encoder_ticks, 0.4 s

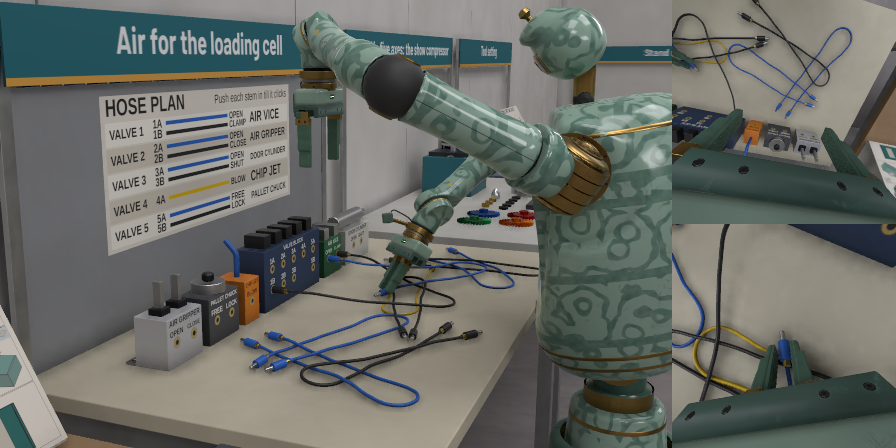R joints 99 49 -119 111 -130 35 22, 519 -152 23, 38 43 -82, 74 -67 -1, 18. L joints 133 37 -100 84 162 -129 94, 518 218 360, 0 0 -100, 0 100 0, 110. Torso joints 273. Base. Camera -88 1547 532, 39 -90 -20, -92 -40 0
3172,2602,696,3307,566,2444,2303,18,3561,2468,916,3005,3886,577,3123,110,273,0,0,2048

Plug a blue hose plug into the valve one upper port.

3173,2606,698,3316,552,2454,2311,14,3561,2468,916,3005,3887,577,3124,110,273,0,0,2048
